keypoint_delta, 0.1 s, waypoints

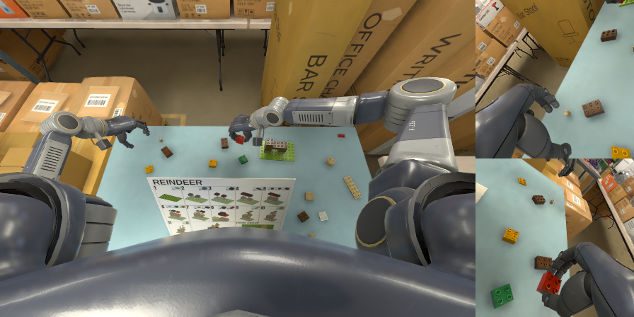R 10 628 371, 0 100 1, -94 0 34, 26, tips 15 24 124, 24 65 125, 6 65 125, -10 41 57, -21 40 52. L -399 595 350, 0 100 0, -57 0 -82, 60, tips 15 -9 124, 24 -84 126, 6 -84 125, -10 -40 66, -22 -39 59. Base. Head 0 66. Camera 1508, 0 91 40, 100 0 0

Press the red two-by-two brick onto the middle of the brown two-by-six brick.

R507468511482499499514499498t504532489i498485495m499485494r500500500l500500500 L499499499498502499505500505t500501500i500501500m500500500r500500499l500500499 B499499500 E499498
